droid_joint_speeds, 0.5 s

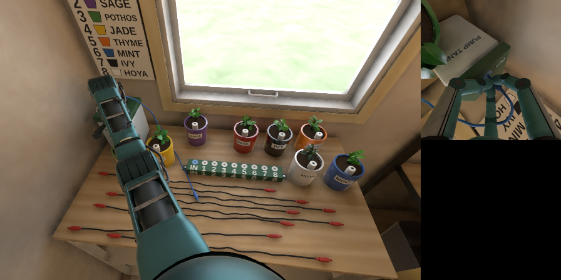R joints -37 61 52 0 -97 -4, 651 438 214, 64 54 -55, 40 37 84, 2, tips 0 -4 144, 10 6 150, -10 6 150. Torso joints 580. Base. Head 6 48. Camera 102 5 713, 66 8 -75, 11 -99 0

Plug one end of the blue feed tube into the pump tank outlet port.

[0.01, 0.05, -0.09, 0.03, 0.00, 0.03, 0.84, 0.000, 0.000, 0.000, 0.000, 0.000, 0.000, 0.000, 0.000, 0.000, 0.000, 0.000, 0.000, 0.000, 0.00, 0.00]
